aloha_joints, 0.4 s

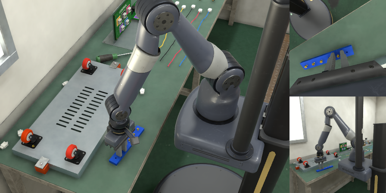R joints -43 45 108 0 27 55, 326 246 -4, 0 -1 -100, 21 98 -1, 18. Torso joints 582. Base. Camera -57 944 1049, 27 -66 -70, -92 -39 0
[-0.747, 0.793, 1.885, -0.006, 0.466, 0.960, 0.16, 0.582, 0.000, 0.000, 0.000]

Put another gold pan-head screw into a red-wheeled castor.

[-0.749, 0.790, 1.892, -0.014, 0.456, 0.970, 0.00, 0.582, 0.000, 0.000, 0.000]
